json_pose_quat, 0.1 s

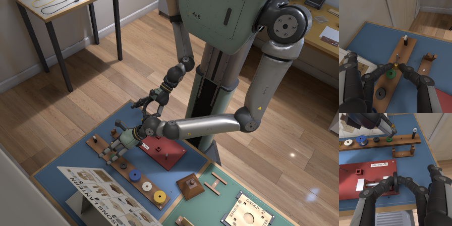R 320 -108 890, 74 -4 -67, -4 -100 2, 3, tips 0 -11 144, 23 78 145, 0 10 146, -23 86 142. L 531 -112 883, 43 -56 -71, -89 -39 -24, 12, tips 0 17 144, 23 -88 140, 0 -13 146, -23 -88 140. Base. Camera 849 352 1847, -51 -33 -79, -64 77 9
{"right": {"position": [0.320, -0.108, 0.890], "rotation": [0.017, 0.914, -0.013, 0.406], "gripper": 0.003, "thumb": [0.000, -0.011, 0.144], "index": [0.023, 0.078, 0.145], "middle": [0.000, 0.010, 0.146], "ring": [-0.023, 0.086, 0.142]}, "left": {"position": [0.531, -0.112, 0.883], "rotation": [0.108, 0.747, -0.542, 0.368], "gripper": 0.012, "thumb": [0.000, 0.017, 0.144], "index": [0.023, -0.088, 0.140], "middle": [0.000, -0.013, 0.146], "ring": [-0.023, -0.088, 0.140]}, "base": [0.000, 0.000, 0.000]}

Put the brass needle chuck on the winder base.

{"right": {"position": [0.320, -0.108, 0.891], "gripper": 0.000, "thumb": [0.000, 0.012, 0.130], "index": [0.023, 0.077, 0.146], "middle": [0.000, -0.026, 0.122], "ring": [-0.023, 0.088, 0.140]}, "left": {"position": [0.506, -0.092, 0.908], "rotation": [0.048, 0.614, -0.691, 0.378], "gripper": 0.000, "thumb": [0.000, 0.000, 0.137], "index": [0.023, -0.086, 0.142], "middle": [0.000, 0.013, 0.133], "ring": [-0.023, -0.086, 0.142]}}
